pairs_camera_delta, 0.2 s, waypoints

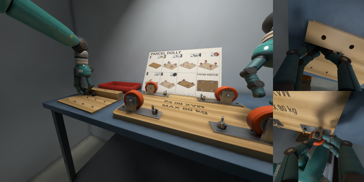R 300 9 203, -45 87 -20, 88 38 -29, 22, tips 0 -20 145, 12 18 147, -12 19 147. L -286 6 500, -7 96 29, 97 13 -21, 5, tips 0 14 144, 12 -15 146, -12 -2 144. Base. Camera 157, 0 -97 -25

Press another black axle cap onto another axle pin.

R: position x=+0 y=+0 z=+0 grip=+1 thumb thumb_x=+0 thumb_y=+0 thumb_z=+0 index index_x=+0 index_y=+0 index_z=+0 middle middle_x=+0 middle_y=+1 middle_z=+0 | L: position x=-6 y=+2 z=-10 grip=-5 thumb thumb_x=+0 thumb_y=-6 thumb_z=-2 index index_x=+0 index_y=+8 index_z=-3 middle middle_x=+0 middle_y=+1 middle_z=-1 | base forward=+0 left=-1 turn_left=+0.0
